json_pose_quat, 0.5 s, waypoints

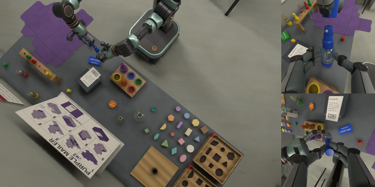R 664 -3 256, 0 42 -91, 14 -90 -42, 9, tips 0 -14 144, 12 11 146, -12 15 146. L 658 47 165, 31 -62 -72, -94 -30 -15, 29, tips 0 22 144, 12 -25 147, -12 -24 146. Base. Camera 850 504 1303, -13 -10 -99, -63 77 0
{"right": {"position": [0.664, -0.003, 0.256], "rotation": [0.215, -0.974, -0.066, -0.016], "gripper": 0.009, "thumb": [0.000, -0.014, 0.144], "index": [0.012, 0.011, 0.146], "middle": [-0.012, 0.015, 0.146]}, "left": {"position": [0.658, 0.047, 0.165], "rotation": [0.160, 0.732, -0.570, 0.336], "gripper": 0.029, "thumb": [0.000, 0.022, 0.144], "index": [0.012, -0.025, 0.147], "middle": [-0.012, -0.024, 0.146]}, "base": [0.000, 0.000, 0.000]}

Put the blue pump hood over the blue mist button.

{"right": {"position": [0.663, -0.002, 0.255], "rotation": [0.215, -0.974, -0.067, -0.015], "gripper": 0.000, "thumb": [0.000, 0.011, 0.130], "index": [0.012, -0.009, 0.136], "middle": [-0.012, -0.010, 0.133]}, "left": {"position": [0.659, 0.046, 0.166], "rotation": [0.159, 0.734, -0.570, 0.335], "gripper": 0.015, "thumb": [0.000, -0.007, 0.130], "index": [0.012, 0.001, 0.136], "middle": [-0.012, 0.001, 0.137]}}
